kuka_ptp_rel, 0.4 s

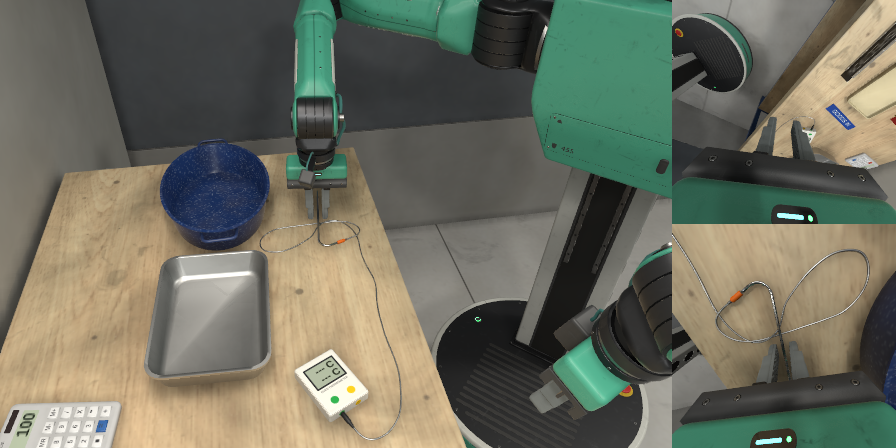R joints 89 92 -108 127 -101 75 0, 377 -453 12, -1 0 -100, 60 -80 0, 17. L joints 102 26 -100 78 -62 78 120, 658 63 190, -11 -31 -95, 94 -34 0, 22. Torso joints 627. Camera 1060 65 689, -63 -44 -64, -57 82 0

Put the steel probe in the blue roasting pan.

R: PTP_REL {A1 0.00, A2 0.08, A3 0.06, A4 0.16, A5 0.04, A6 0.08, A7 0.07}
R: GRIP(3.1)
L: PTP_REL {A1 0.00, A2 0.03, A3 0.00, A4 0.06, A5 -0.01, A6 -0.02, A7 0.01}
